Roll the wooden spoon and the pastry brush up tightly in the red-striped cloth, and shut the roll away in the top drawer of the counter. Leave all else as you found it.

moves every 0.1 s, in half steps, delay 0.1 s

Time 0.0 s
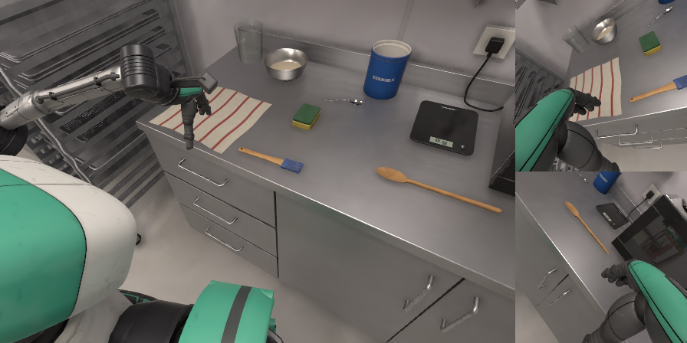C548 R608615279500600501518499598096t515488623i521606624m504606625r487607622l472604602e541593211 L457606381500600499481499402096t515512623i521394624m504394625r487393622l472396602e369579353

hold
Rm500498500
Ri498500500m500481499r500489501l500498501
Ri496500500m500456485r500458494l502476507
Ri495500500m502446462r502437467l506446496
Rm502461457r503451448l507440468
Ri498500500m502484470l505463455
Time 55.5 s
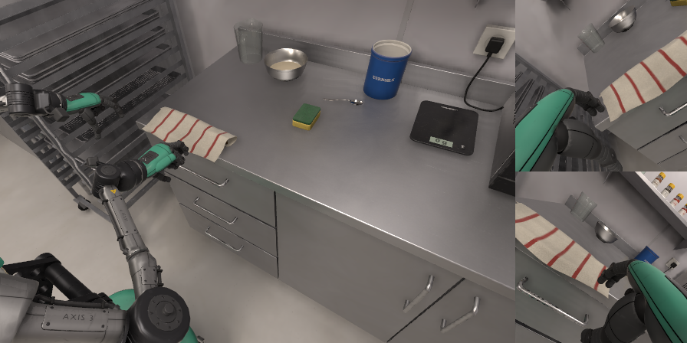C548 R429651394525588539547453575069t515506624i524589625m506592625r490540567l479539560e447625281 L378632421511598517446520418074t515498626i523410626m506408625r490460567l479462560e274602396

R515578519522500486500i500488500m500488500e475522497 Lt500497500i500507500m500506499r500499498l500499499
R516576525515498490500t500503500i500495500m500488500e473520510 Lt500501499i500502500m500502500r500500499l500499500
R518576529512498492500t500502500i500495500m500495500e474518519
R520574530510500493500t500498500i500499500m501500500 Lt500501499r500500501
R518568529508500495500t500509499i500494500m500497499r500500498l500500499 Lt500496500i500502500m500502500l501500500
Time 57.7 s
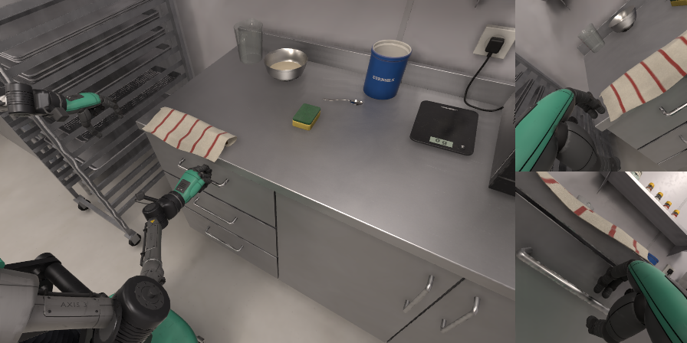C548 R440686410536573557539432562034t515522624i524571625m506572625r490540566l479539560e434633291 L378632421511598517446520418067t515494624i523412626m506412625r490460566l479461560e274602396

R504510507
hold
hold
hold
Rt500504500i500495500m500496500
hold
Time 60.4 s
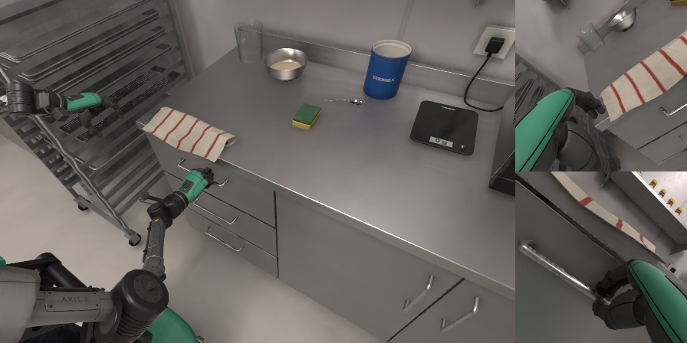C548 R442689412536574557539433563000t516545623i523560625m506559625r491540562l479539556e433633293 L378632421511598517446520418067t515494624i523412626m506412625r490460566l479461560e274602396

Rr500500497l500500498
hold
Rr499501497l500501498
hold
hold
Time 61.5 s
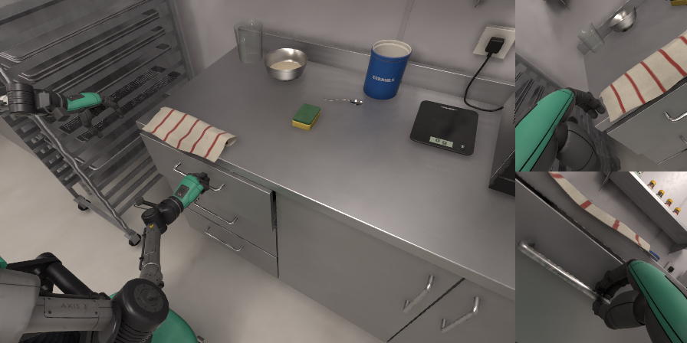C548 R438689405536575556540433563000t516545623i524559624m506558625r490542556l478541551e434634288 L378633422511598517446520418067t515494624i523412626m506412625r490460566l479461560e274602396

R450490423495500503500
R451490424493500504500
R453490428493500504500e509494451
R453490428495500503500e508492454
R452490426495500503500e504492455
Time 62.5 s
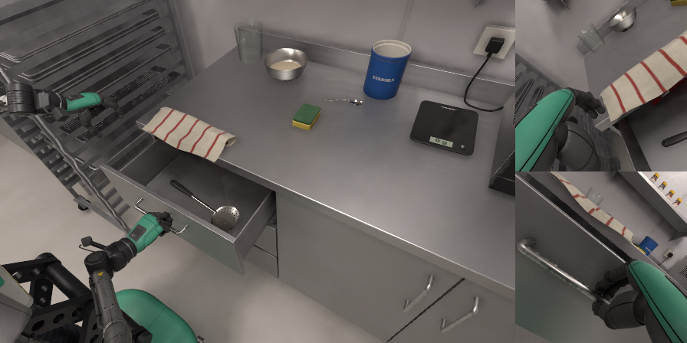C548 R413689366529584546544445571000t516545623i524559624m506558624r490543556l478541551e436632262 L378632421511598517446520418067t515494624i523412626m506412625r490460566l479461560e274602396

R485490477
hold
hold
hold
R500490496t500511495i499495498m500495497
R500488496t500499500i500499500m500499500
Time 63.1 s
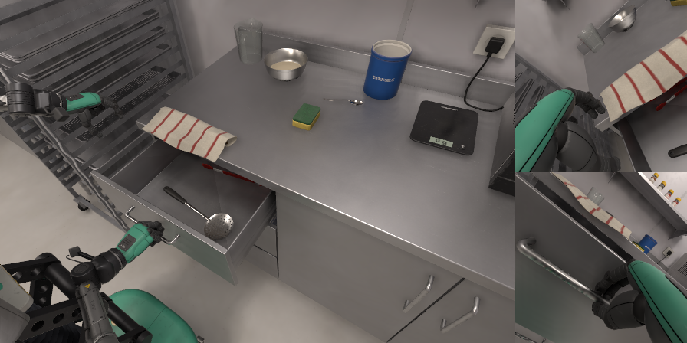C548 R409689361529584545545446572000t516544623i523558624m506557624r490543556l478541551e435631258 L378632421511598517446520418067t515494624i523412626m506412625r490460566l479461560e274602396

R498486497i500501500m500501500
R498488497t500500499i500502500m500502500
R497492495t500501499i500502500m500502499
R498492497t500502499i500502500m500501499
R499486498498500501500t500491499i500509500m500507499r500499504l500499502
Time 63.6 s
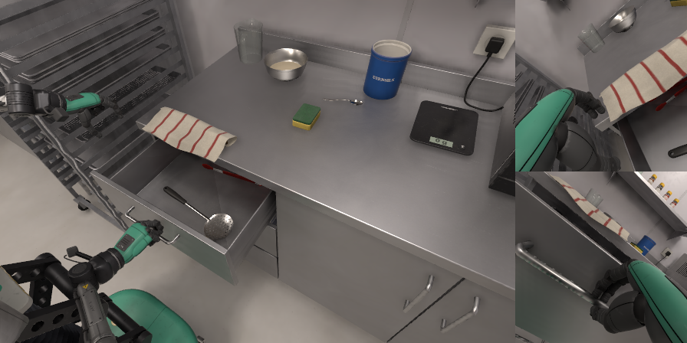C548 R409687360529584546545446571009t516538624i524562625m506562625r490543556l478541551e436631258 L378632421511598517446520418067t515494624i523412626m506412625r490460566l479461560e274602396

R499474498495500503500t500482499i500517500m500515499l501498505e513492501
R501446502487502509500t500474499i500519501m500519501r500498507l500499504e523486502
R505422504480502513500t499478501i500518501m500517501e527482501
R505412508478500514500t499484501i500514500m500519501r500500503l500500502e527482509
R511414517480500513500m500520501r500500502 L505500504
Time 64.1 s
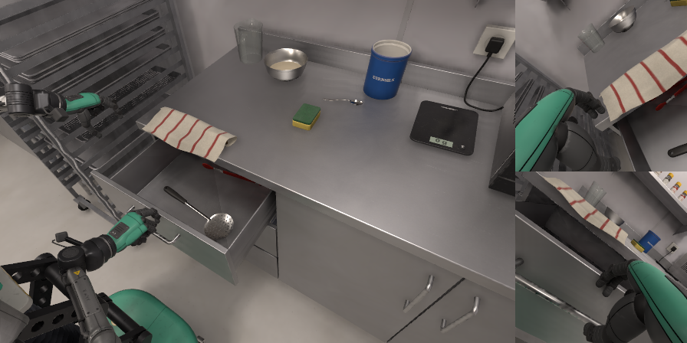C548 R409674359522590536549457576056t515510624i524583626m506580625r490541563l478540556e440628257 L378632421511598517446520418067t515494624i523412626m506412625r490460566l479461560e274602396

R521420532484498515500t500497500i500508499m500505500r500500502 L530506521494500499500
R530426550489498519500i500501500m500498500l500500502 L556512538489500498500
R540432565494498523500i500497500r500499501 L567514545488500496500
R545436573496498524500e528484554 L570514545488500496500
R545440576498498523500e526482555 L568512546488500496500
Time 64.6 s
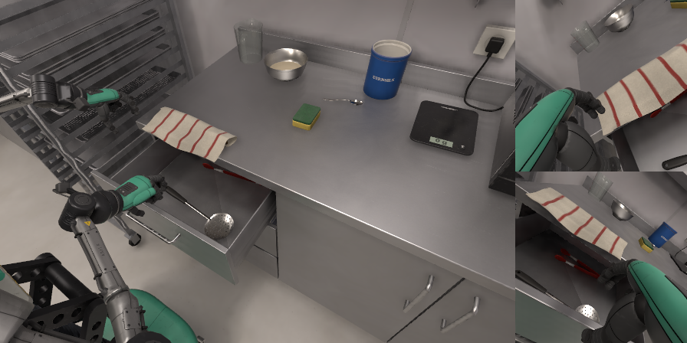C548 R417652373503597525553477581068t515505624i524589625m506589625r490540566l478540559e448624269 L391635430513599508447514416067t515494624i523412626m506412625r490460566l479461560e287607399

R545444576498498523500l501499501e518484557 L568512546488502496500
R548456578496500519500e512488559 L567512545490502495500
R552470583495500515500e506490568 L567514545490500495500
R554484587495498508500e501490571 L568512546488500496500
R556494590494498506500e497488573 L568514546488500496500
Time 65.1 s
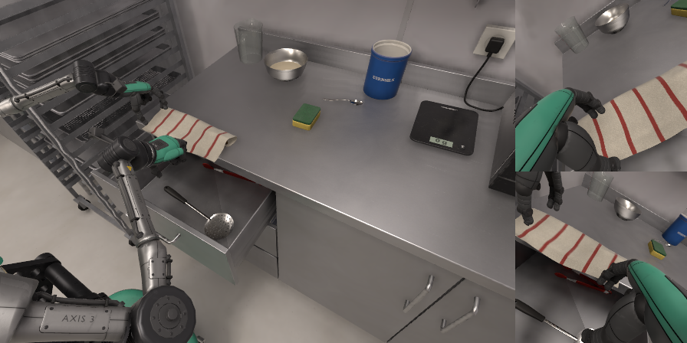C548 R428642393488597522555488583068t515505624i524589625m506589625r490540566l479539560e451621283 L408639441516599497446506416067t515494624i523412626m506412625r490460566l479461560e303607400

R557500592493498504500e494484575 L568514546488500493500
R559500591495498503500e490478576 L563512545490500495500
R557502587495500503500 L539506527
R555502586495500503500 L513500508499498498500
R554502587494498502500
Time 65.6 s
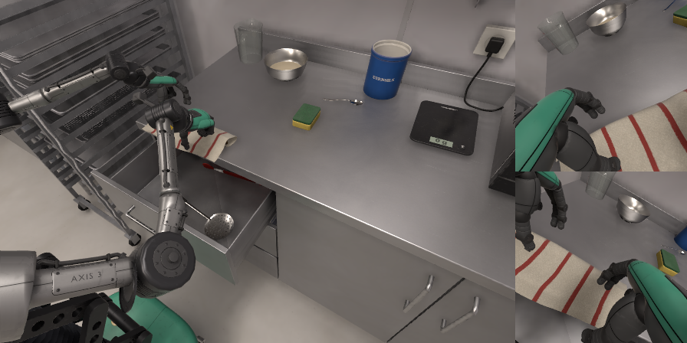C548 R443642418483597515554497584068t515505624i524589625m506589625r490540566l479539560e448615304 L423642450518598488446500416067t515494624i523412626m506412625r490460566l479461560e323603400

R552500583494500502500
R534502552
hold
hold
hold
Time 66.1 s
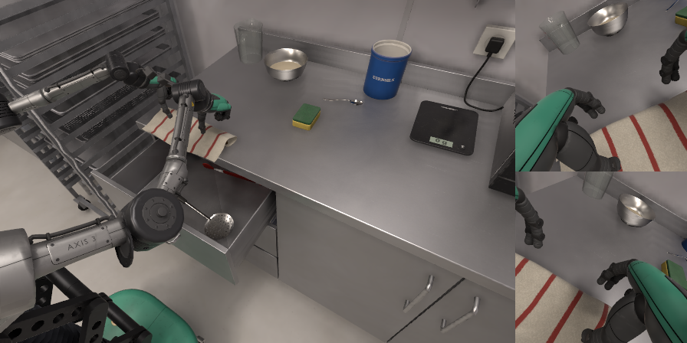C548 R452642432481597511553501585068t515505624i524589625m506589625r490540566l479539560e443607321 L422642450519598488447500415067t515494624i523412626m506412625r490460566l479461560e323603400

hold
hold
R500522504505502497500 L503522505505502497500
R503542505508506495500 L509544506508504495500
R502546503508508495500 L510552505507504496500
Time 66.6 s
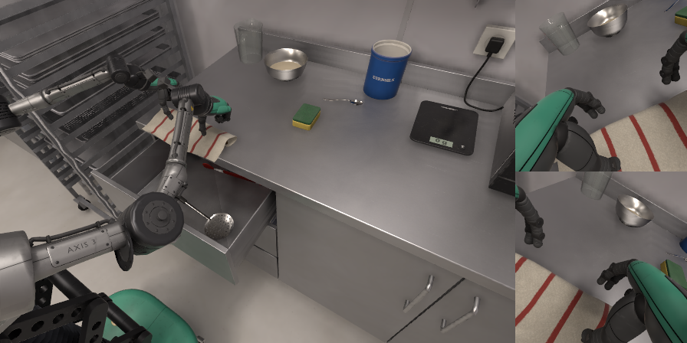C548 R452645432483598514555497584068t515505624i524589625m506589625r490540566l479539560e443608320 L423645451520598491446503416067t515494624i523412626m506412625r490460566l479461560e323604399

R502536503507506496500 L509546506507502496500
R501530502 L505536504
R500522500 L501528502
R499520498 L500522500
R499518498 L500518500
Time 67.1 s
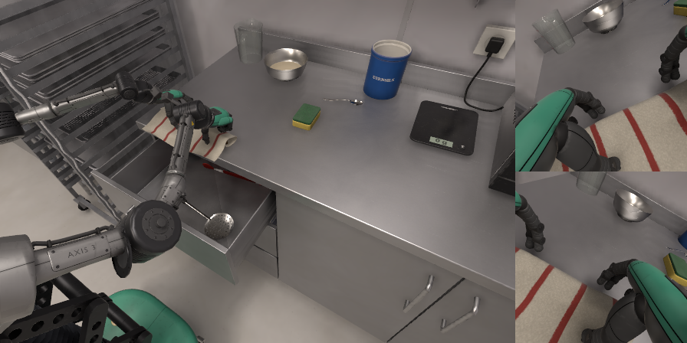C548 R453654433486597518557493582068t515505624i524589625m506589625r490540566l479539560e441612318 L425656452522597494445507417067t515494624i523412626m506412625r490460566l479461560e324608397

R500512500 L500510500
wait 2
Lt500501500
hold
Lt500501500
Rt501502500i500498500m500498500 Lt500498500i500501500m500502500
Rt500506500i500494500m500495500 Lt500495500i500504500m500505500
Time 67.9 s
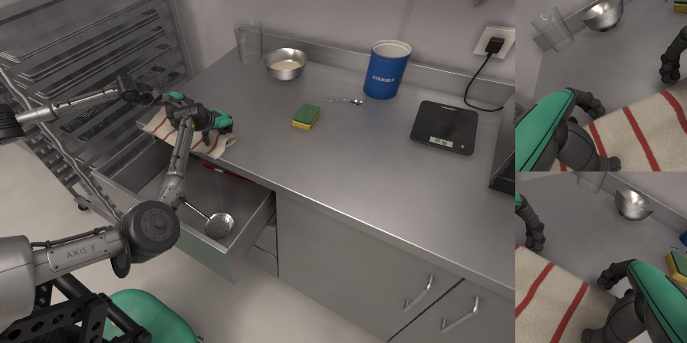C548 R453655433486597518557493582068t515505624i524589625m506589625r490540566l479539560e440613319 L425657452522597494445507417067t515494624i523412626m506412625r490460566l479461560e325608396

R500504500m500495500 L500502500m500505500
Rt500506500i500495500m500495500 Lt500495500i500504500m500505500
Rt500506500i500495500m500495500 Lt500495500i500504500m500505500
Ri500495500m500495500 Lt500495500i500504500m500505500
Rt500505500i500495500m500495500 Lt500495500i500505500m500505500
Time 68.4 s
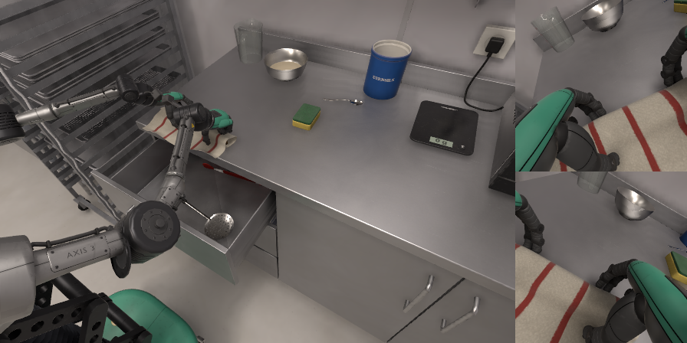C548 R452655433486597518557493582055t515510624i524580625m506581625r490540566l479539560e440613319 L424657452522597494445507417054t515488624i523418626m506420625r490460566l479461560e324608396

Rt500505500i500495500m500495500 Lt499496500i500505500m500505500
Rt500505500i500495500m500495500 Lt499496500i500505500m500505500
Rt500505500i500495500m500495500 Lt500496500i500505500m500505500
R502504499t500505500i500495500m500495500 Lt500496500i500505500m500505500
Rt499505500i500495500m500495500 Lt500496500i500505500m500505500
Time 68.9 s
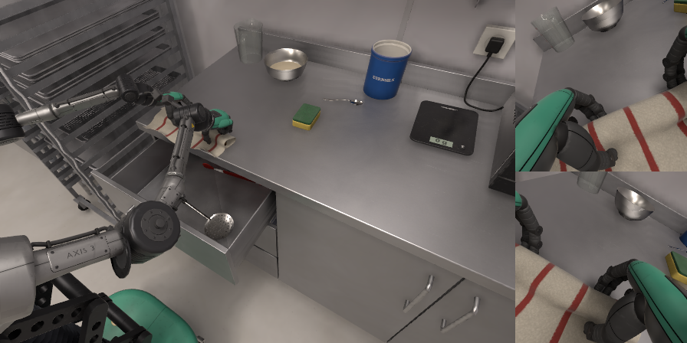C548 R453655433486597518557493582042t516515624i524572625m506572625r490540566l479539560e440613318 L424657452522597494445507417039t515482624i523427626m506428625r490460566l479461560e324608396

Rt499505500i500495500m500495500 Lt500496500i501506500m500505500
Rt499505500i500495500m500495500 L503504501t500496500i500506500m500505500
Rt499506500i500495500m500494500 Lt500495500i500506500m500505500
Ri500494500m500494500 Li500506500m500505500
R503506501t499502500i500493500m500493500 Lt499495500i500506500m500506500
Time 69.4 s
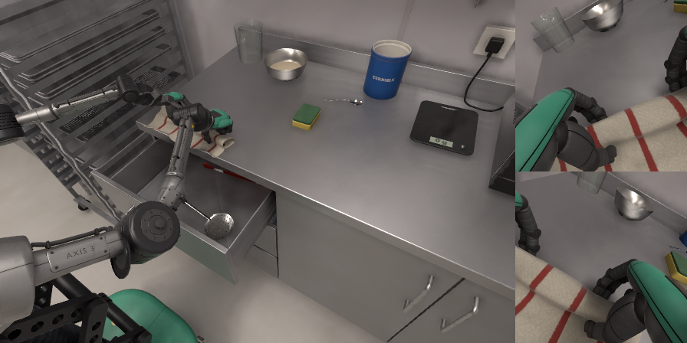C548 R452655433486597518557493582036t516516625i524567626m506567626r490540566l479539560e440613318 L425657452522597494445507417029t516479624i524435626m506434626r490460566l479461560e325608396

Ri500492499m500498499 Lt499494500i500506500m500506500
Ri499491499 Lt499499499i500507499m500507499
Rt499506499i499495498m500496498 L500506500t500498499i500508499m500503498
Rt500511499i499493498m500494498r500501499l500500499 Li500508499
Rt500515498i499492497m499492498r500500497l500500497 Li499503499m500502499
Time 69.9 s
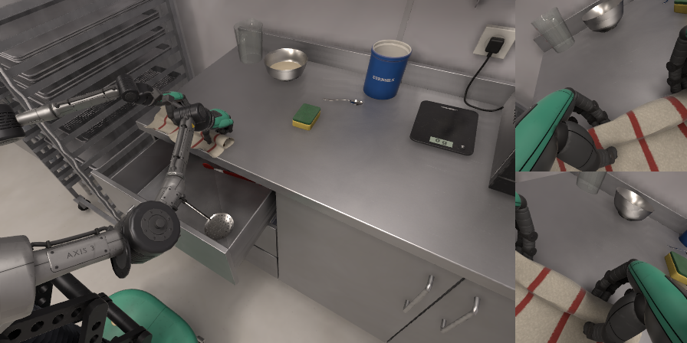C548 R453655433486597518558493582034t516514625i524564626m507563625r490540566l479539560e440613319 L425657452522597494445508417026t516481624i525441627m507439625r490460566l479461560e324608396

Rt500517498i499491498l501500497 Lt500491499i498504498m500504499r500500499l500500499
Rt500516498r500500497 Lt500487498i498506497m500506498r500500497l500500497
Rt500514498m500493498r500500497l501501497 Lt500486498i499507498m499506498
R502496499t500513498i499494498m500493498 L500494500t500487498i499507498m499506498r500500497l501500497
R500484500r500500497l500500498 L500482500r500500497
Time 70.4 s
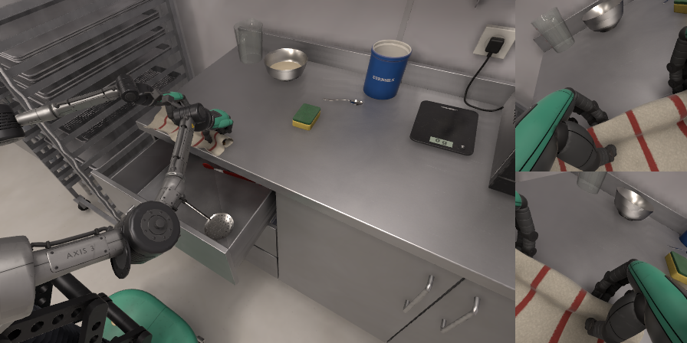C548 R453655433486597518557493582026t516519624i524560625m506561625r491540561l479539555e440613318 L425657452522597494445507417021t516478624i524442626m506441625r490460564l479460557e324608396

R498472497498500501500t500512498r500500497l500500498 L498470497498500501500t500487497i498508497m500506498r500500497l501500498
R496462491497498502500t500508499i499496499m500495498l500500498e517486496 L492460488497500502500t501487497m500506498r500500497l500500498
R491454482493496504500t500503500r499501499l500501499 L486454478495500503500i499506499r500500497l500500498e481486515
R485448477492494505500t500503500i500498500r499502500 L482450471492500505500l500500498
R483446473490492507500i500497500m500497500 L479448468488498508500m500505498r500499498l500499498
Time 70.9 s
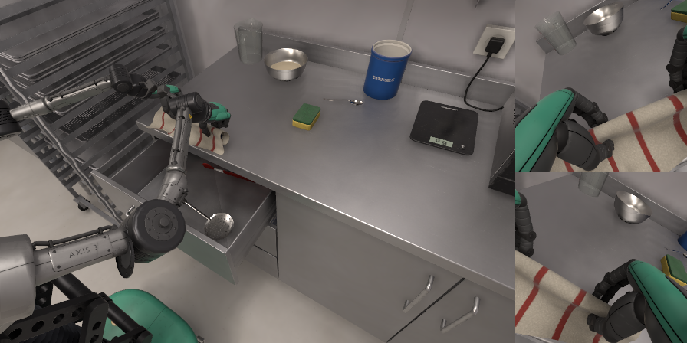C548 R451646430483598515556497583016t515526624i523556625m506557624r490540558l479540553e443611317 L422648449520598491445504417011t516471623i523446625m506444624r490460559l479460554e321607398

R482448471488492508500t500505499i500496500m500496500 L481450467488498508500t500491498i499507497m500505498r500499498l500499498
R490462480492496505500t500507498i499495499m500495499l500501500 L488464477492500505500t500490498m500506498
R496482493t500509498i499494498m500495498r500501499l500501499 Li499507498r499499499l500499499
Rr500501498
Rt500505499i499496499m500497499r500501499 L500500500t500489498m499506498r500499499
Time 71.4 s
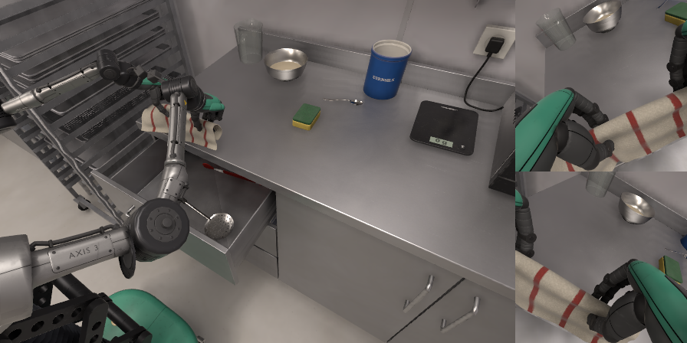C548 R448637425479597508553504585014t516526624i524555625m507555625r490542558l478541552e446608316 L419639443516598485446496416010t515472624i524447625m507445625r490459557l478459551e318604400

Rr500500501l500500501 Li498507498m499506498r500498499
Rt500506499 L499498498
Rl501499501 Lt501488497i498508497m499507497
Rr500500501l501499501 Lt501487497
Rt500507499i500496499m499497499
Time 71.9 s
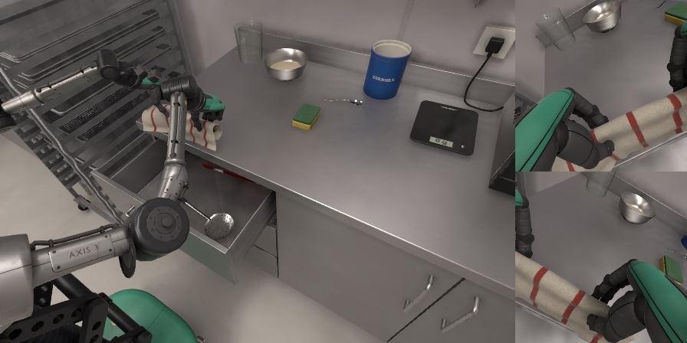C548 R448637425479597508553505585014t516525624i523554626m507554625r490542558l478541553e446608317 L419639443516597485446496416010t515472624i524448626m506446625r490457556l478458551e318604400

Lm500507497
Rm500496499
Ri499495499m500496499
Rt500508499
hold
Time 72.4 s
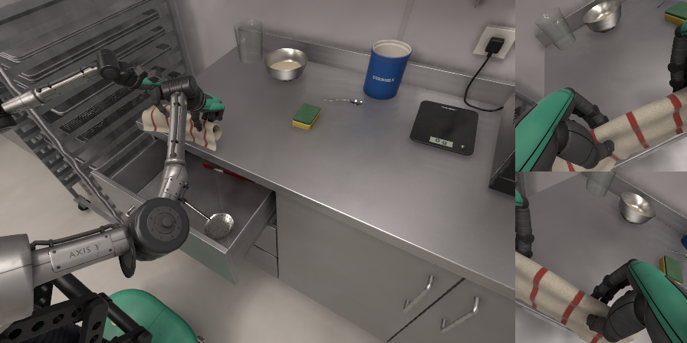C548 R448637425479597508553505585014t516525625i524554626m506554626r490542559l479540554e446608317 L419639443516598484446495416009t515472624i524448626m507446626r490457556l478458551e318604400

Ri499495498m500496498 Li498508498
Rt500509498m500495498
Lm499508497
Lt501486497i498508497
Li498508497
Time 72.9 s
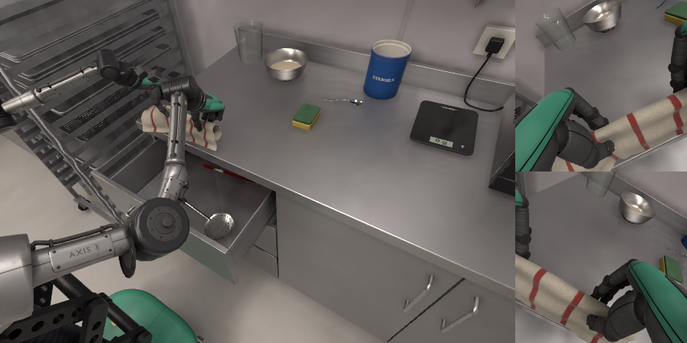C548 R448637425479597508553505585013t516525625i524553626m507553626r490542559l479540554e446608317 L419639443516597484446496416009t515472625i523449626m506447626r490457556l478458551e318604400

Lt501485496
Li498509497m499507497
hold
Lt501485496m500508496
hold
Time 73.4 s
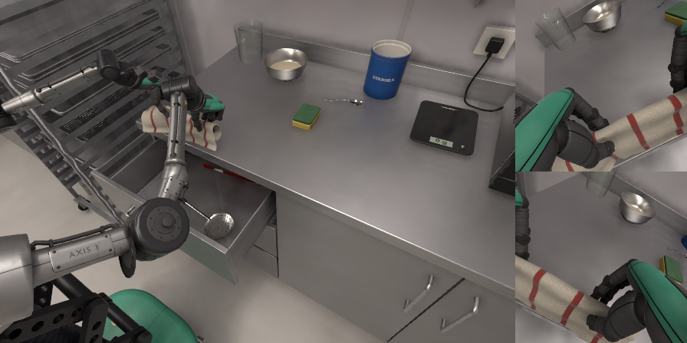C548 R448637425479597508552505585013t516525625i524553626m507553626r490542559l479540554e446608317 L419639443516598484446496416008t515473625i523450626m506448626r490457556l478458551e318604400

hold
Lt501484496
hold
R487502480 L487502480
R462508446497498502500 L465508446498500501500
R446512421t500510498 L446514421497502502500
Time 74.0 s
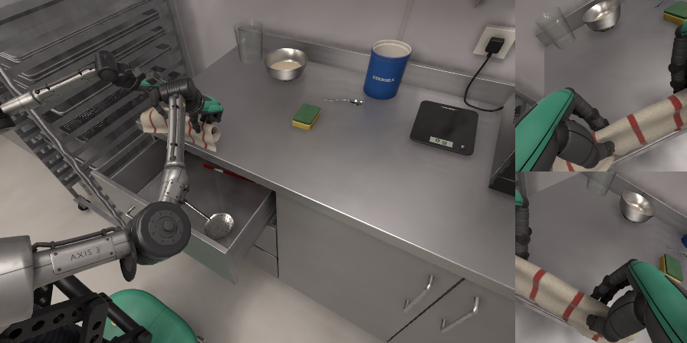C548 R446638422479597507552505585013t516525625i524553626m507553626r490542559l479540554e447609315 L417640440516597484446495416008t515473625i524450626m507449626r490457556l478458551e317605400

R441512412497498502500t500511498i499494498m499495498 L441514412497502502500e429522494
R443516415495500503500t500513498i498494498r500500499l500501499 L443516415497502502500e434516493
R447522422495500503500t500514497i498493498m499494497r500501498l500501498 L448524424495502503500
R458540439495498503500t500515497i498492498m499493497 L461542440
R473562458t501516496i498491497r500501498e501518457 L474564460497500502500t501484496
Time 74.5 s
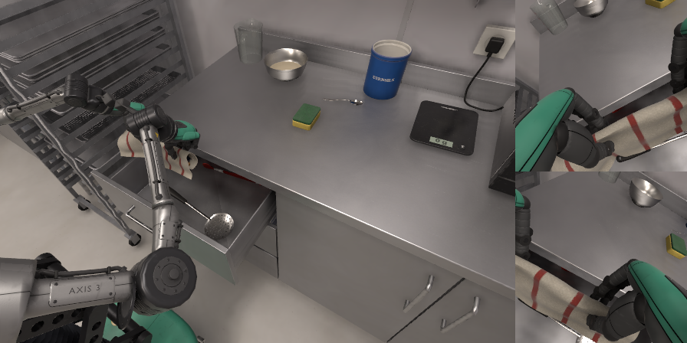C548 R431643400477597504552508585014t516525625i524554626m506554626r490543558l478541552e450617298 L402645418514597482445492417006t515471625i523451625m507450625r490457556l478458551e299611398

R485582477t500513497i498492497m500493497l500500499e494518466 L486582478
R493596490t500512498 L494594494m499505498
R500602500t499510498i498493498m500493497r500499501l500500501 L501602502
R502604503t499511498m499493497 L503604505
R504596507502500499500t499513497i498492497m499492496 L505598508502500499500
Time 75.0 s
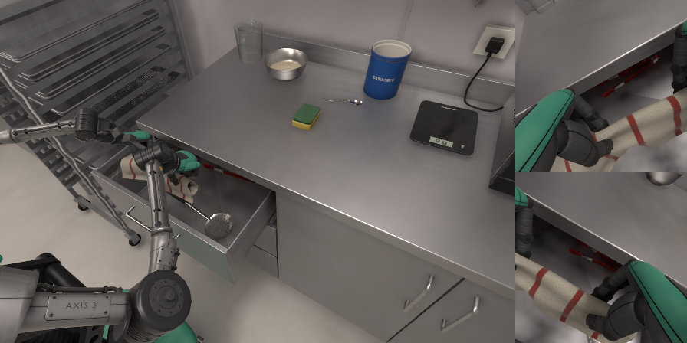C548 R428667396476597503551510585014t517525625i525554627m507554627r490542557l478541552e447623290 L400670414513597480445490417002t514469624i523452625m507451625r490457556l478458551e294618392

R507588510505500497500t499514497i498491497m499491496l501500500 L506586513505500497500i499506498
R510582515507502496500t499516497r499501499l501500499 L511580517508498495500e518518484
R513580520508502495500t499517496i497490497m498491496l500500499 L512580523510496493500
R513578520508502495500t499518496 L514576522508498495500t502486496i498506497m499505497
R509574513507502496500m499490495r500500499 L510572515507498496500
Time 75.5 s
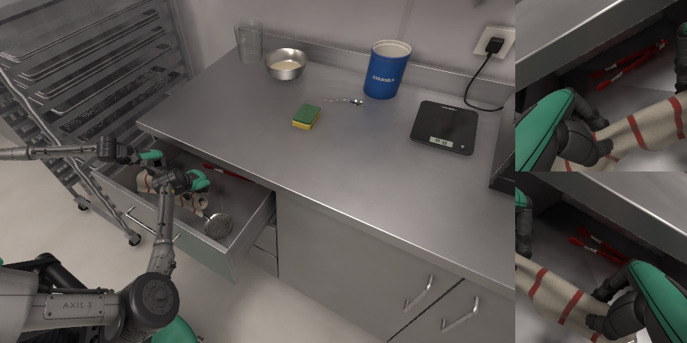C548 R431691400479598508552505585013t517525625i525552626m506553627r490543557l478541552e440629291 L402694419516597485446496416002t514469624i524453625m507451625r490457556l478458551e299624387

R502564503502500499500 L503562505502498499500
R495550492497498502500e492504510 L496548493495500503500
R489538483492498505500i497490497 L490538485492502505500
R488532477488496508500 L487532480488504508500
R484528475485496510500 L485528477485504510500
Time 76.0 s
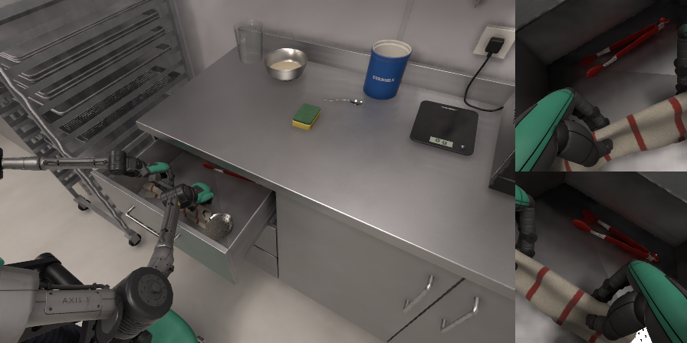C548 R430706399477597504552508585013t517525625i524553626m508553627r490543556l478541551e436631294 L402708417514597482445492417002t514469624i524452625m506451625r490457556l478458551e305628383

R483524473480494513500 L484522475482506512500
R482520471478494514500 L482520471478506514500
R483516470477494515500 L482518471477506515500
R483516470477494515500 L480518470477506515500e514492507
R482516471477494515500 L479520468478506514500e515494505
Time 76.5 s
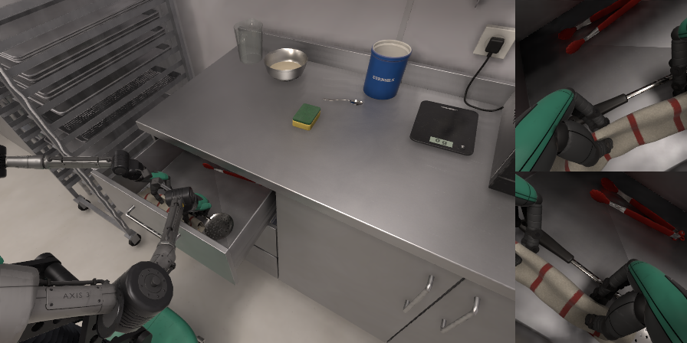C548 R425712391466593485545530584015t517524626i525554627m508554627r490543556l478541551e435630297 L397714409501593463443470423002t515468624i525452625m506450625r490457556l478458551e308627384

R485512477482494512500t499517496i497489496m498490495 L485516477482504509500t501488497e513498501
Rt499519495m498490495 L491510487492502505500
R498502497t499519495 L495508496
hold
L497508499500500500500
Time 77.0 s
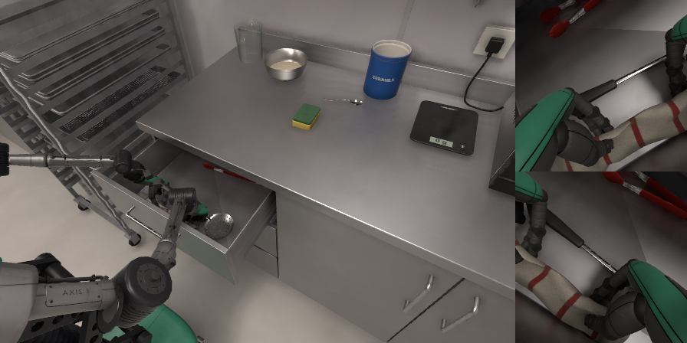C548 R422714386460588475540541582013t518524626i524553626m507551626r490543556l478541551e435630299 L394716405494588454444459428001t515468624i524452625m506452624r490457556l478458551e310626385

hold
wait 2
Rt498517496i498493497m499495497 L497506499t501489497i498504499m500502499r500500501
R501498502t497508497i500505500m499507499r500500503l500500502 Lt500499499i501491502m501490501r500501502l500500502
Rt497497499i500517501m499520500r500497505l501497505 L497504499t500511500i501478501m500476501r500501505l501502507
R501496502t497492499i500517499m499523499r500498505l501498504 L498502501t500515500i500474500m500479500r500502505l500501505
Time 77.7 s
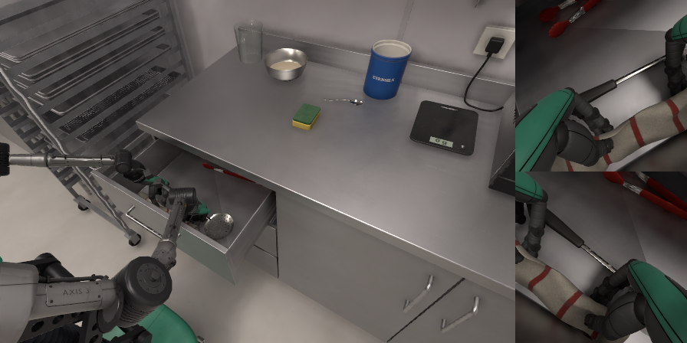C548 R422714386460588475540541582014t518525625i524555627m507553626r490543557l478541552e435630299 L394716405494588453444458429003t515468624i524450626m506449625r490457557l478459552e310626385

Rt498489500i499521498m500518500 Lt499516500i499480499m500482500l500501503
R501496502t499494500i499511499r500500502l500500502 L501496502t499511500i499489499m500491500r500500502l500500502
R500496500t500498500r500500502 Lt500503500r500500502
R500496500r500500502 L500496500t500499500m500496500r500500502
Rt500501500i500499500r500500502l501500502 Lt500497500r500500502l500500501
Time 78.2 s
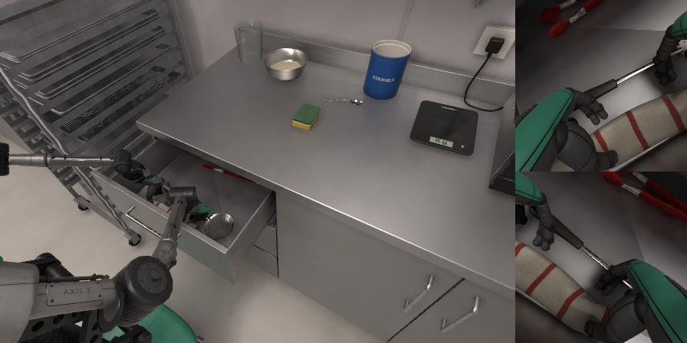C548 R422713387460588475540541582046t515516624i523578626m506577625r490541563l478539557e435630299 L394716405494588454444459428047t515486624i524423626m507424625r490459563l478460558e310626385

R500496500r500500502 L501496502r500500502
R500496500r500500502l501500502 Lm500501500
R501494502l500500501 L501494502r500501501l501501501
R503480505 L502480503502500499500r500501501
R505464508 L505464508
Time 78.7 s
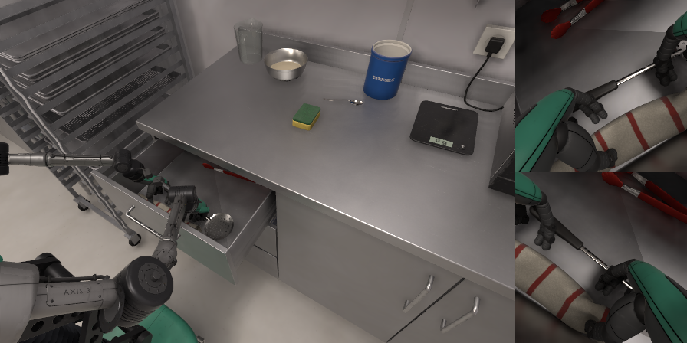C548 R423712387460588475540541582045t515517624i523577626m506577625r490541566l479539559e435630299 L394715405494588454444459428045t515483624i524423626m507423625r490459565l478460559e310626385

R508456512502500499500 L508456512
R509454513 L508452512502500499500
R509448513502502499500 L506446513
R506440513503502498500 L507440510502498499500
R507426510505500497500e526482493 L505428508503498498500
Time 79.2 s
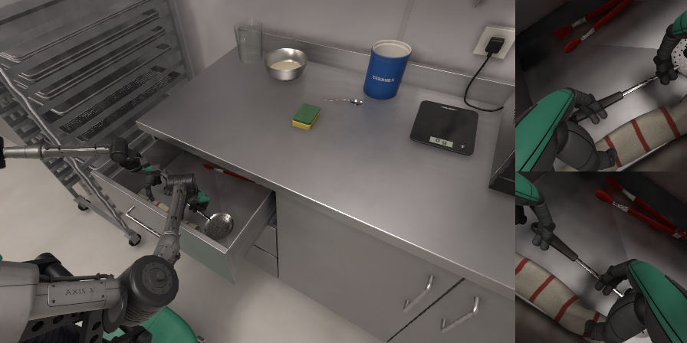C548 R425699390461589477541540582045t515517624i523577626m506577625r490541566l478539560e440627298 L396701409495589456443461427045t515483624i524423626m507423625r490460566l479461560e306622389

R507414507505500497500e530478490 L504416507505500497500
R504408507505502497500e526480493 L504406507507500496500
R503414508505502497500e523482495 L504412507507498496500
R503446505 L502446503
hold
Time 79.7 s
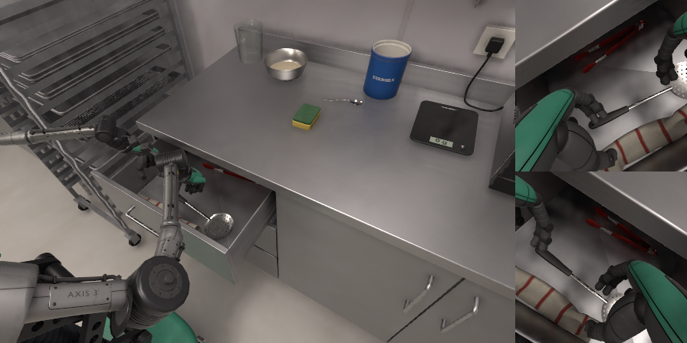C548 R426678392464592482544534583045t515517624i523577626m507577625r490541566l478539560e446622296 L397681411499592461443467424045t515483624i524423626m507423625r490460566l479461560e300618393

R500498500500500500500
L500500500
hold
hold
L500500500
R506484484495500496500 L497478502505500504500
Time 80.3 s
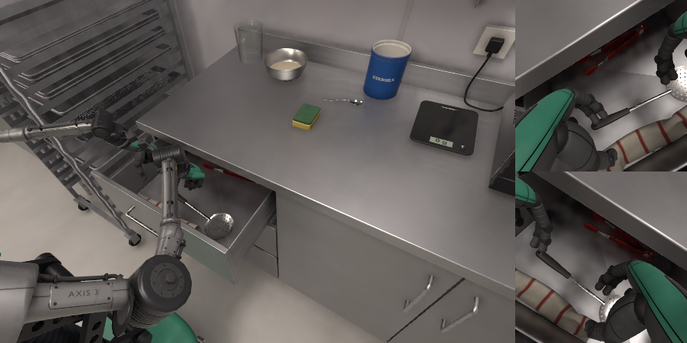C548 R426676393465592482544533584045t515517624i523577626m507577625r490541566l478539560e447622296 L397678411499592460443467424045t515483624i524423626m507423625r490460566l479461560e300617394

R516456454490500488500 L489438505513500508500
R520436432485500481500 L483410506519498511500e492464524
R519436423481500479500 L480404506521498515500
R513448418486498483500 L479410509520500513500
R502466411494498487500 L478422514520500509500
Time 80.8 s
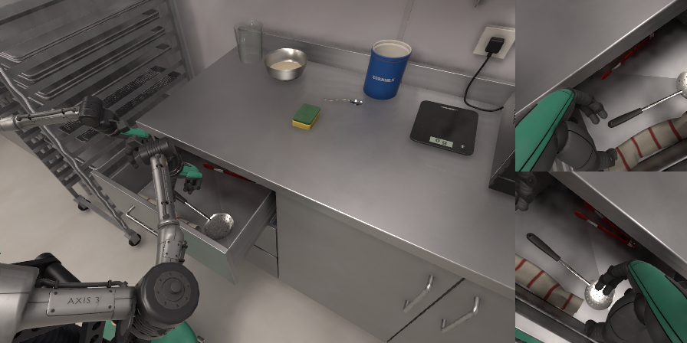C548 R430665379476593473548536580045t515517624i523577626m507577625r490541566l478539560e452617290 L394662413492596472447473420045t515483624i524423626m507423625r490460566l479461560e299611398

R489482402502500492500 L478432517517500504500
R480494396506500494500 L475442521514500496500
R478506400508500495500 L474448522512500492500
R479514413510500493500 L472452523512500492500
R485522436513500491500 L479464519511500495500
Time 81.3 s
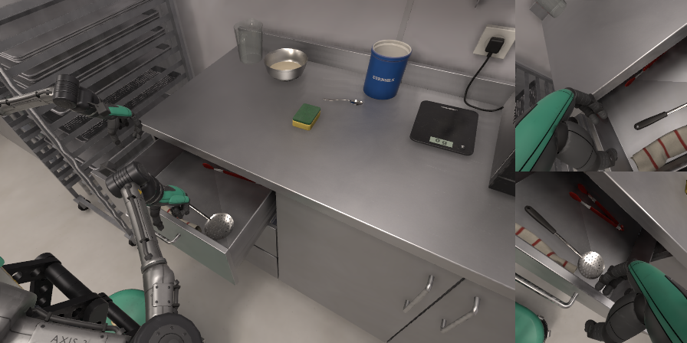C548 R428661354485596476551529581045t515517624i523577626m507577625r490541566l478539560e458611266 L388644419492599487447485416045t515483624i524423626m507423625r490460566l479461560e293604401

R492528462520500487500 L489484509
R499532479525500484500
R499536487527498483500
R500540488527498483500
R501542490530500483500
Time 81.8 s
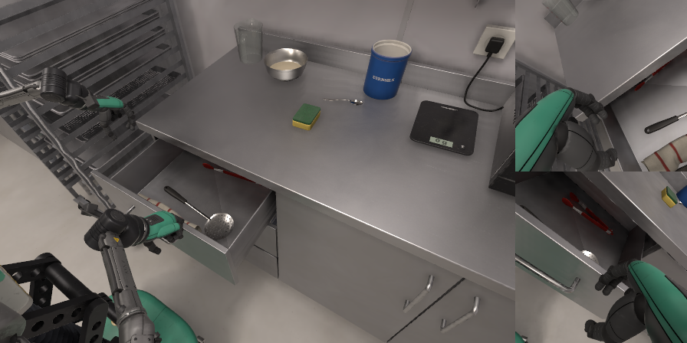C548 R427669344497600496553505584045t515517624i523577626m507577625r490541566l478539560e457605251 L385640421495600492447490416045t515483624i524423626m507423625r490460566l479461560e290603401

R500540493530500483500
R503536498527500483500e484514486
R507530507527500483500e485518495
R512524518525500484500e483524499
R518520529523500485500
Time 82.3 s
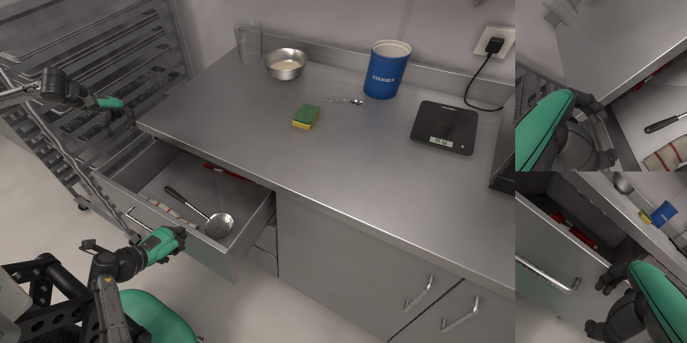C548 R428679344513597521552475582045t515517624i523577626m507577625r490541566l478539560e453608246 L385640421495600492447490416045t515483624i524423626m507423625r490460566l479461560e290603401

R526516540523500485500
R536514555522500486500
R546510570522500486500
R551508579520500487500m500508501
R552506581520500487500m500509501
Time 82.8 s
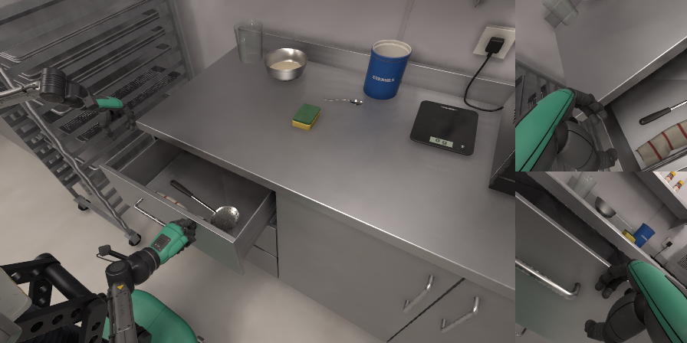C548 R436683356526587542546451574042t515517624i523577626m506571624r490541566l478539560e448617249 L385640421495600492447491416045t515483624i524423626m507423625r490460566l479461560e290602401

R552506581520500487500m500509502e488534548 L501500502
R551504579520500487500m500509502e489532553
R551504579520500487500m500510502e487532556
R550504577520500487500m501510501e484530560
R548504574520500487500e484524563
